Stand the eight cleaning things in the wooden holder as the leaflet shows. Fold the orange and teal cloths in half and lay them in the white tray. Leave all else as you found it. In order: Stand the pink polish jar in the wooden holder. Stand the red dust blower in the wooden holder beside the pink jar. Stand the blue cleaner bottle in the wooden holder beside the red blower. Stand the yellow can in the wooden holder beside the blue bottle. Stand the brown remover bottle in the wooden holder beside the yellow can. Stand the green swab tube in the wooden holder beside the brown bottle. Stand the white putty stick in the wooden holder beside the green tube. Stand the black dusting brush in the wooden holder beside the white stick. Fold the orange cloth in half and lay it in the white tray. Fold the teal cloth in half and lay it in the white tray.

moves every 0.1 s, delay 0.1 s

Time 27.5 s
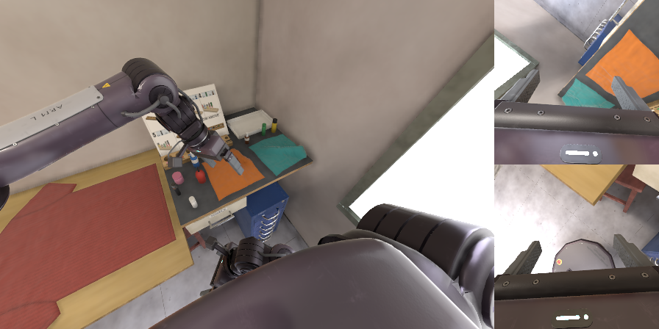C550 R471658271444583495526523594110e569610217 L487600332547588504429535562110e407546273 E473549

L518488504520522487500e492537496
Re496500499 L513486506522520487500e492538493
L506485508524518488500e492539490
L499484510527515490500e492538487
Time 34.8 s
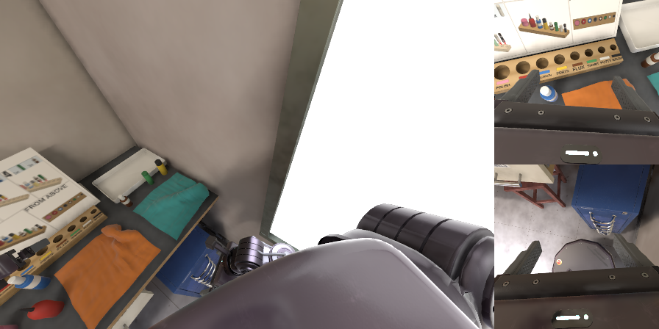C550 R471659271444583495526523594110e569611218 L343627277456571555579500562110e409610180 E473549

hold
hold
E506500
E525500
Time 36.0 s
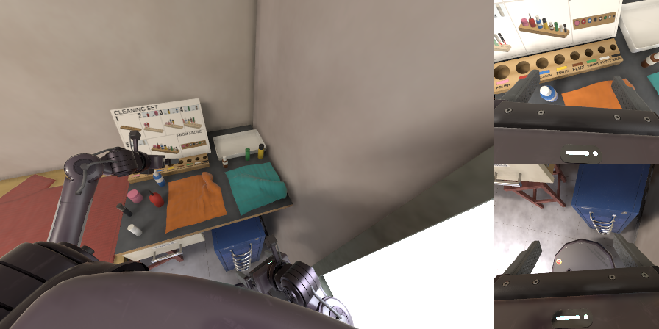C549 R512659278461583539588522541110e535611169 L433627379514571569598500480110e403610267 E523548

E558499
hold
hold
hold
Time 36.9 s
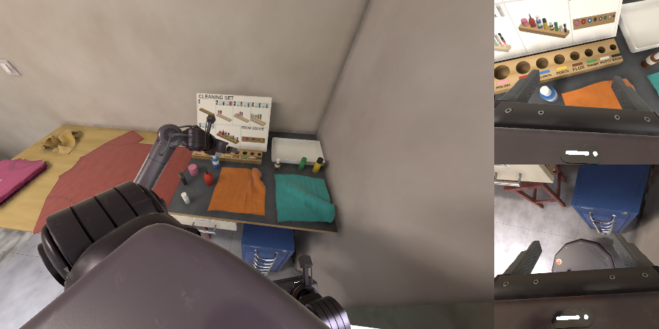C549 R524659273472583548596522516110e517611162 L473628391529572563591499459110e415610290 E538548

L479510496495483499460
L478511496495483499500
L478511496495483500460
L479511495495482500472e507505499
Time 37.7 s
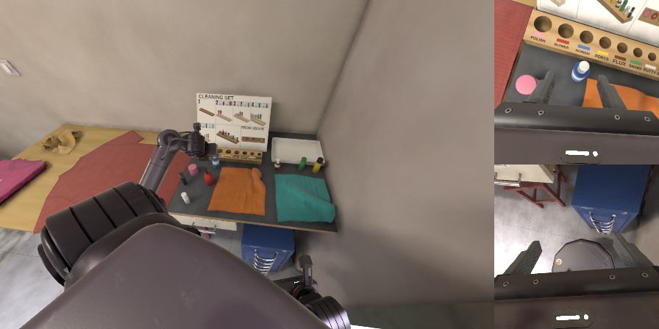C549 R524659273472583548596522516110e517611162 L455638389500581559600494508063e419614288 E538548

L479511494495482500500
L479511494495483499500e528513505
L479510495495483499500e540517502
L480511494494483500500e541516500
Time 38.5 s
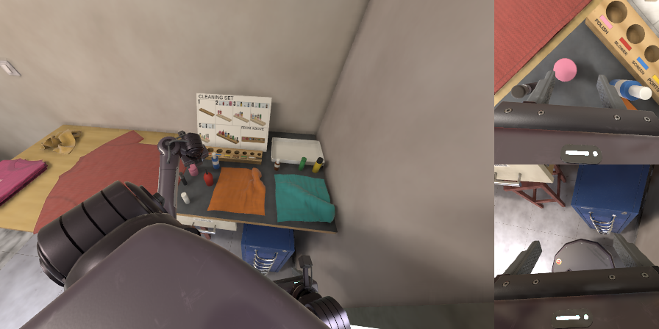C549 R523659273472583548596522516110e517611162 L436650384474590535579499561063e442623288 E538548

L489505496498491500500e500499502
Le498500501
hold
L501498499500500500500
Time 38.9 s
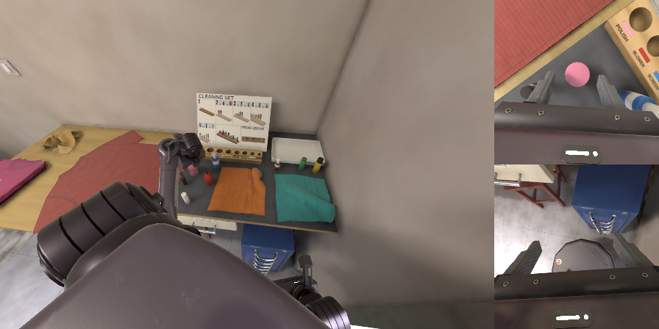C549 R524659273472583548596522516110e517611162 L433651383471591531574500567063e442623289 E538548

hold
hold
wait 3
L499499499
hold
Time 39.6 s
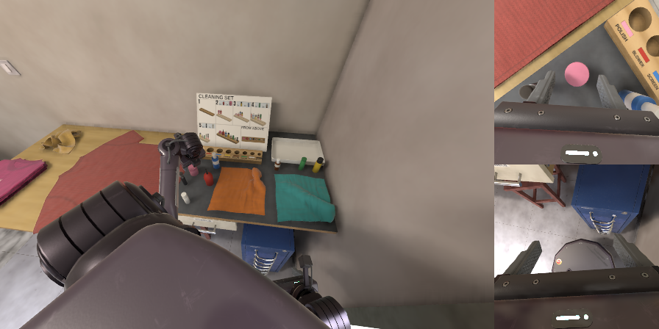C549 R524659273472583548596522516110e517611162 L433651384471591531574500567063e442623289 E538548

hold
hold
L498506502
L495513505
L494515504
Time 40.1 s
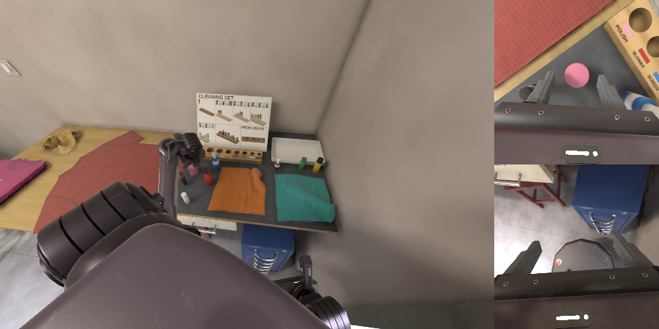C549 R523659273472583548596523516110e517611162 L432653385471591531574500567063e436622290 E538548

L496514502
L499512501
L500510500
L500506499
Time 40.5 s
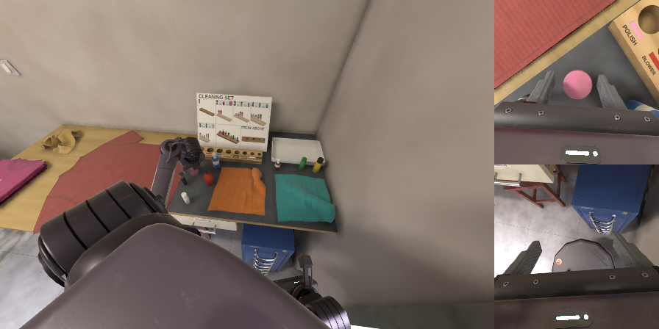C549 R524659273472583548596522516110e517611162 L431660386471591531574500567063e429619289 E538548

hold
hold
L501498498500500500475
hold
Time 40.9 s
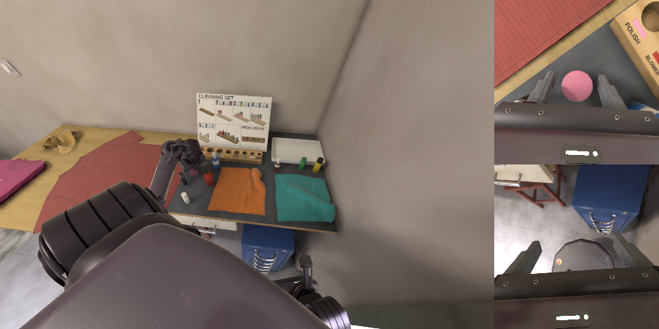C549 R524659273472583548596522516110e517611162 L431661386471591531574500567063e428618289 E538548

hold
L500499499
hold
hold
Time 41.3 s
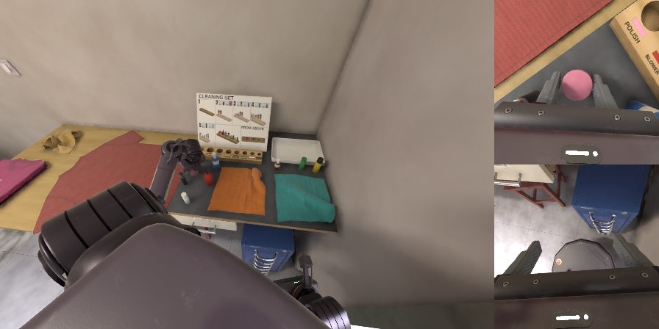C549 R524659273472583548596522516110e517611162 L431661386471591531574500567041e428618289 E538548

L500499499501500500495
hold
L500497499
L500488500
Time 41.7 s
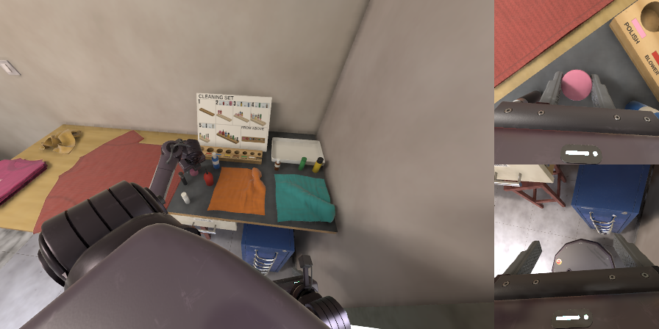C549 R524659273472583548596522516110e517611162 L431661386471591531574500567041e428618289 E538548

L500479504500501500500
L501479514500507500500
L502484524500513500500
L501488531500516500500
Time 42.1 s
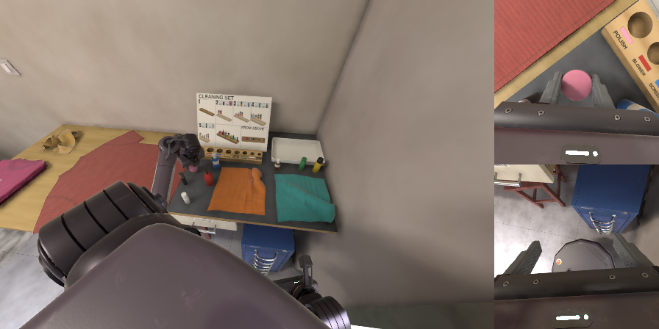C549 R524659273472583548596522516110e517611162 L431654391474591533579500562041e432618296 E538548

L502491534500517500500
L503492534500517500500
L503491534501518500500
L503491534501518499500
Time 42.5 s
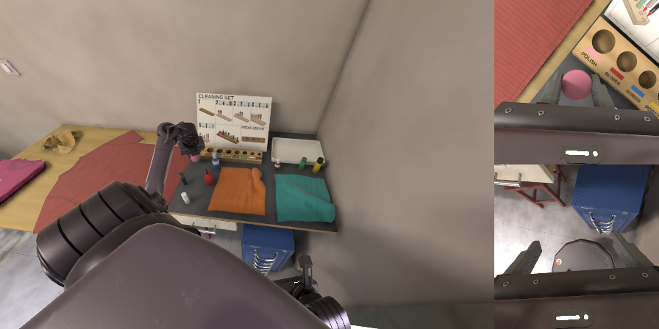C549 R524659273472583548596522516110e517611161 L432651406483591538592501539041e426609307 E538548

L503491534501517499500e497478525
L503494531501517500500
L503498527501516500500
L501506517501510500500
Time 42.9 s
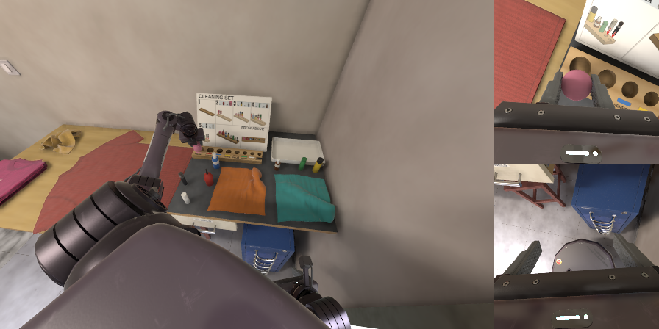C549 R524659273472583548596522516110e517611161 L433649421494591542599500514041e425599317 E538548

L500512508
L500508501
L500501499
L501499498
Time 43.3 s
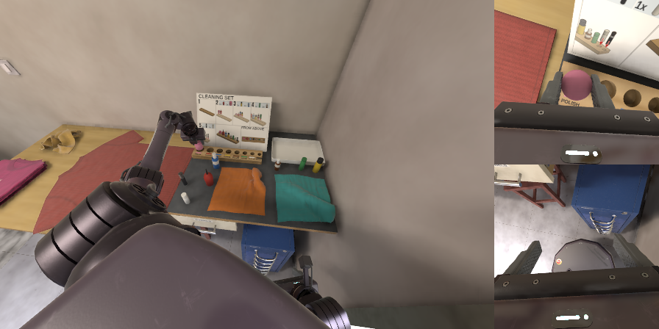C549 R524659273472583548596522516110e517611161 L433652425497591542600500508041e425598318 E538548

hold
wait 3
L501498498
hold
hold
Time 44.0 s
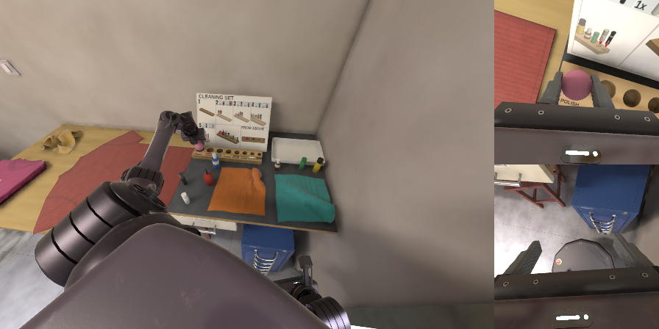C549 R524659273472583548596522516110e517611161 L434652425497591542600500508041e426598318 E538548

hold
L501500498
L501502498
L501504498
L500504498
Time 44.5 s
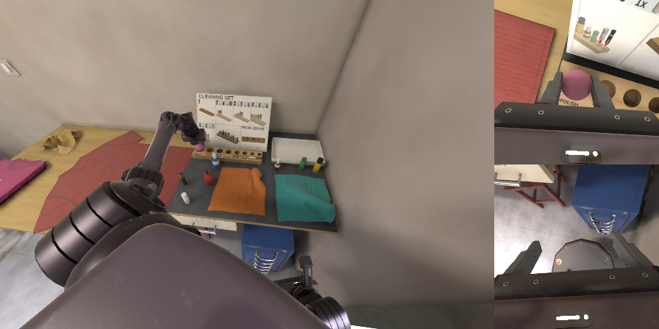C549 R524659273472583548596522516110e517611161 L434654425497591542600500508041e426599318 E538548

L500504498
L501504499
L501504499
L500503499
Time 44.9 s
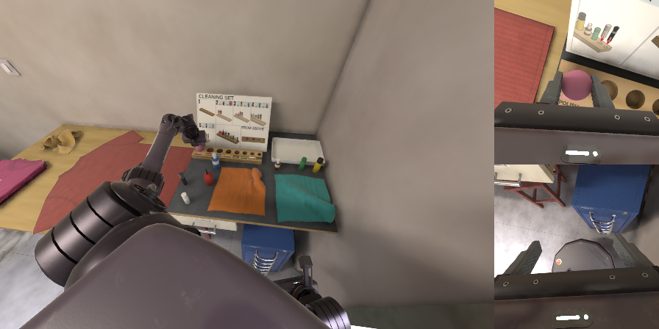C549 R524659273472583548596522516110e517611161 L434656425496591542600500508041e426599318 E538548

L500504498
L500504498
L500504498
L500503498
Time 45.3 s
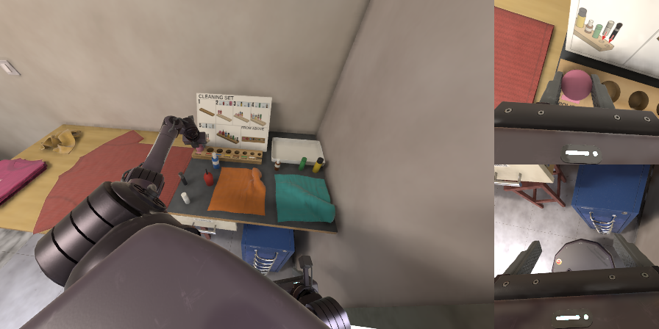C549 R524659273472583548596522516110e517611161 L434659425497591542600500508041e426599318 E538548

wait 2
L501500498500500500510
L501500499500500500508
hold
L500500498
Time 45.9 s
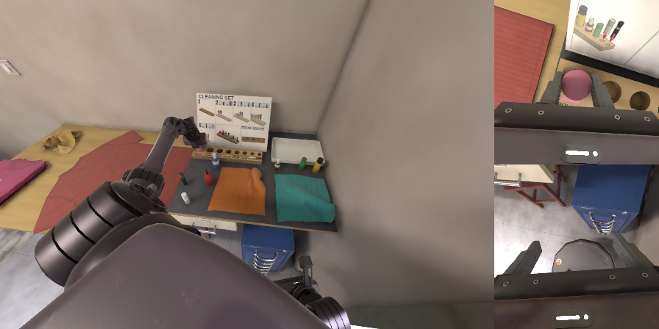C549 R524659273472583548596522516110e517611162 L434659425496591542600500508041e426599318 E538548

hold
hold
L501495497
L501486492
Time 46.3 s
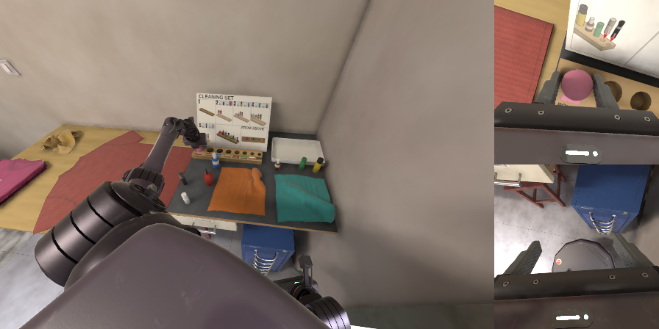C549 R524659273472583548596522516110e517611161 L434659425496591542600500508049e426599318 E538548

L502477486e497505493
L506470478501502500500e496510487
L510467470503503500516
L513468463504504500500
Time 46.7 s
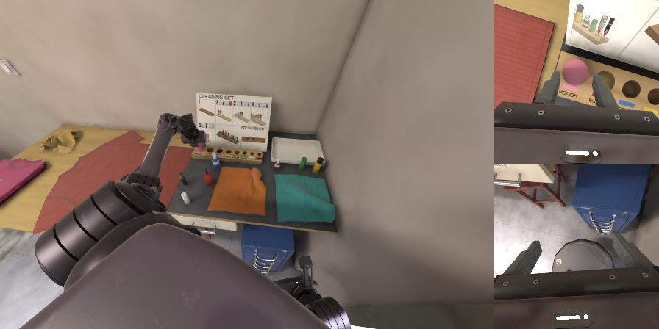C549 R524659273472583548596522516110e517611161 L436649418497590544600500506049e423603311 E538548

L516474458504505499500
L517483454505507499500
L518490452507508500500e485512457
L519496451507507500500e472502451
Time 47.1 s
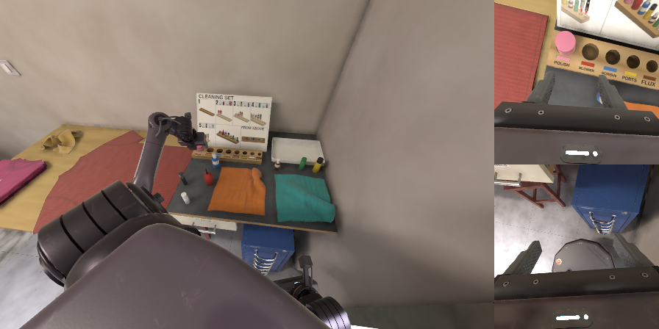C549 R524659273472583548596523516110e517611161 L442639400502586551600499498065e419610296 E538548

L520501450506508499500e469495449
L521505450506508499500e481498444
L520506453506507499500e494502442
L516506462505505500500e500501449
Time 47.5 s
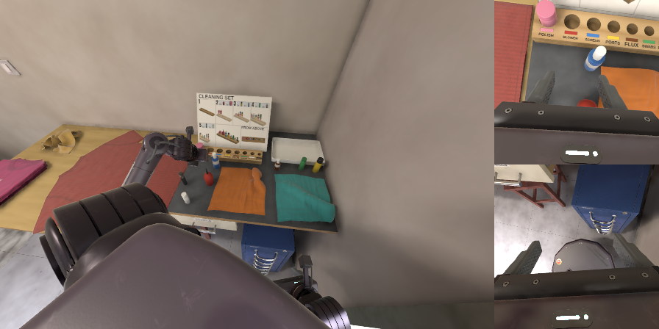C549 R524659273472583548596522516110e517611162 L451640378508580559599500487065e410610271 E538548

L511505473503504500500e501498462
L505503486
hold
hold
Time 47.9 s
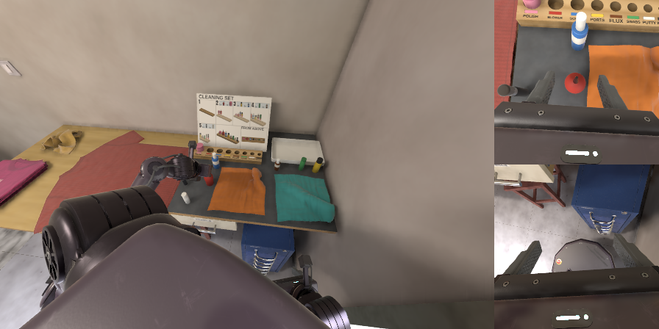C548 R524659274472583548596522516110e517611162 L454642369511578562598500482065e410610262 E538548

L501499500
L501500499501500500500
L501508501
L501518503
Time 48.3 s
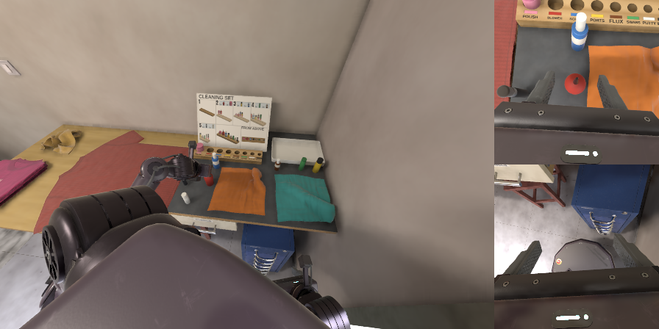C549 R524659273472583548596522516110e517611162 L455643369511578562598500482065e410610261 E538548

L501524505
L501526506
L501522504
L501516501
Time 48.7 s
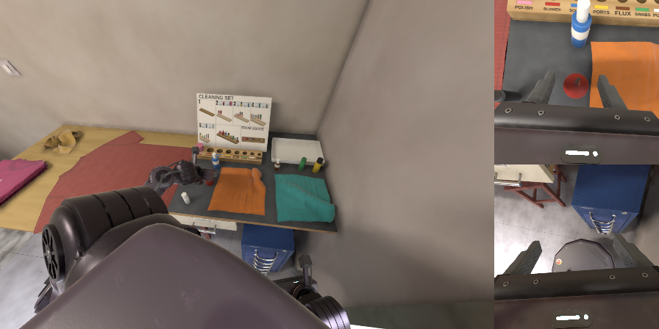C549 R524659274472583548596522516110e517611162 L455654372511578562598500482065e410609260 E538548

L501513499
L500511498e502502498
L500506498
L500501499
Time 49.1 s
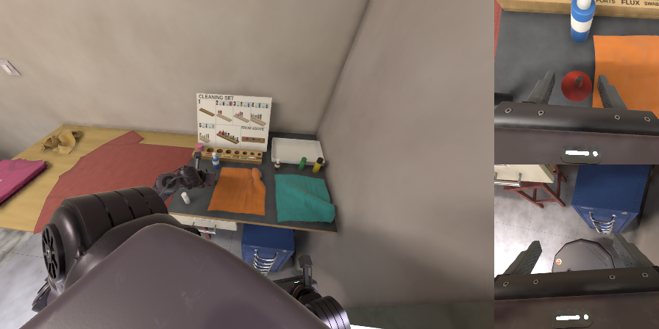C549 R524659274472583548596522516110e517611162 L455660372511578562598500482065e410609259 E538548

hold
L500499499500500500467
hold
hold
hold
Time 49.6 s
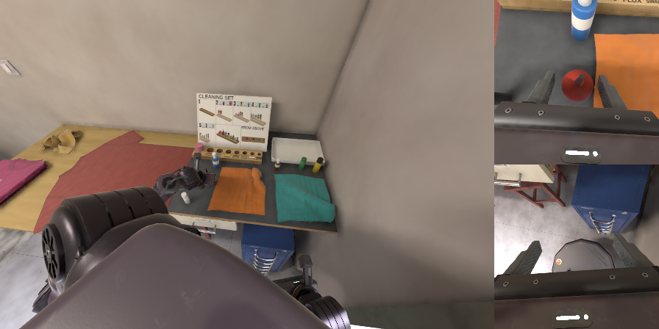C549 R524659274472583548596522516110e517611162 L455660372512578562598500482059e410609259 E538548

hold
hold
L500499499500500500494
hold
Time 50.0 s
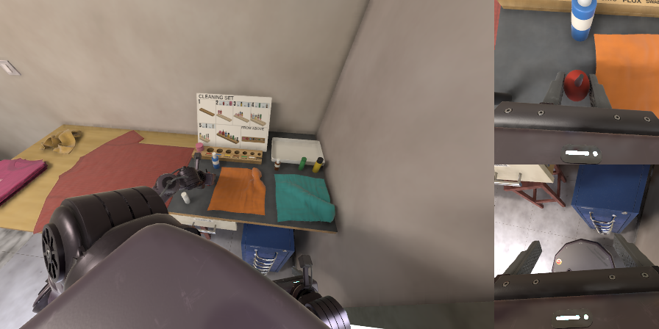C548 R524659274472583548596522516110e517611162 L455660372512578562598500482033e410609259 E538548

L500497499
L499487499
L495478501500501500490
L485478507500506500490
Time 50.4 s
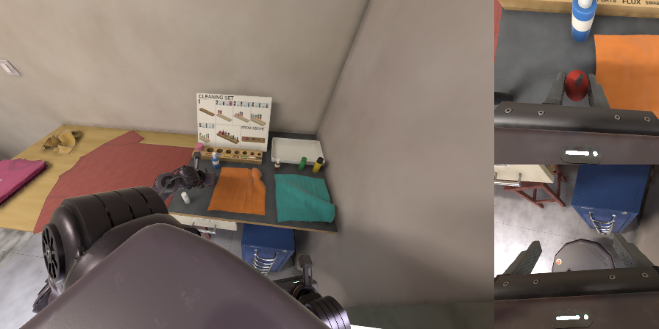C549 R524659274472583548596522516110e517611162 L454656372512578562598500482031e410609260 E538548

L477483514500512500500
L483490514500511500503
L494496507
hold
